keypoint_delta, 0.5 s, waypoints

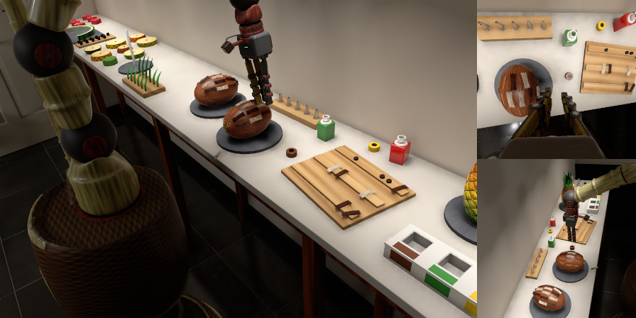R 23 487 1035, 11 99 -11, 54 -15 -83, 22. Base. Camera 1510, -6 55 83, 99 11 0

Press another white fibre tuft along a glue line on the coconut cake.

R622540356491499508486503504 B500500500
